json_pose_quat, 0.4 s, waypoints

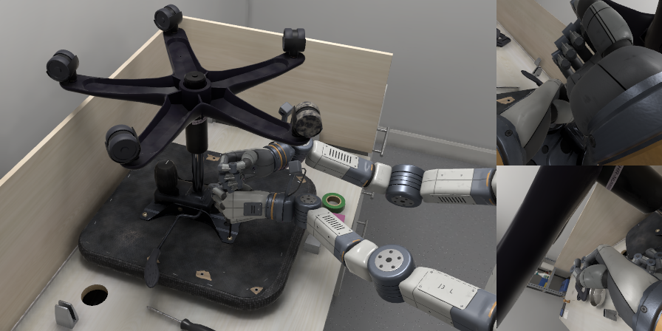R 629 -16 305, -8 98 17, 99 10 -12, 0, tips 35 65 102, 20 42 64, 6 40 64, -10 37 59, -22 38 55. L 700 -124 185, 83 -53 -19, -56 -82 -12, 0, tips 17 -64 109, 21 -43 68, 6 -36 67, -9 -32 67, -18 -28 66. Camera 344 779 1033, 23 -74 -63, -95 -32 3
{"right": {"position": [0.629, -0.016, 0.305], "rotation": [0.593, -0.466, -0.445, -0.484], "gripper": 0.000, "thumb": [0.035, 0.065, 0.102], "index": [0.020, 0.042, 0.064], "middle": [0.006, 0.040, 0.064], "ring": [-0.010, 0.037, 0.059], "little": [-0.022, 0.038, 0.055]}, "left": {"position": [0.700, -0.124, 0.185], "rotation": [0.142, 0.723, -0.264, 0.622], "gripper": 0.000, "thumb": [0.017, -0.064, 0.109], "index": [0.021, -0.043, 0.068], "middle": [0.006, -0.036, 0.067], "ring": [-0.009, -0.032, 0.067], "little": [-0.018, -0.028, 0.066]}}

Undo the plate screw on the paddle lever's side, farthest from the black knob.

{"right": {"position": [0.630, -0.012, 0.287], "rotation": [0.620, -0.459, -0.414, -0.484], "thumb": [0.034, 0.066, 0.102], "index": [0.020, 0.041, 0.064], "little": [-0.021, 0.037, 0.055]}, "left": {"position": [0.703, -0.117, 0.176], "rotation": [0.145, 0.718, -0.297, 0.612], "thumb": [0.020, -0.080, 0.096], "index": [0.021, -0.042, 0.063], "middle": [0.007, -0.037, 0.062], "ring": [-0.011, -0.036, 0.058], "little": [-0.018, -0.030, 0.059]}}
